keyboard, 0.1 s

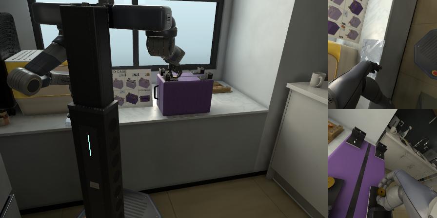R 88 428 1511, 2 100 0, 99 -2 -12, 21, tips 14 28 124, 24 64 125, 5 65 125, -10 43 56, -22 42 51. L -485 580 1150, -38 86 -34, -23 -44 -87, 96, tips 15 12 123, 21 -106 124, 4 -106 125, -13 -107 122, -28 -104 102. Base. Camera 1392, 1 41 91, 100 -3 0

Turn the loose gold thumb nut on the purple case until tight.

R> r1 q2 z5 thumb 1 -2 0 index 0 3 0 middle 0 2 0
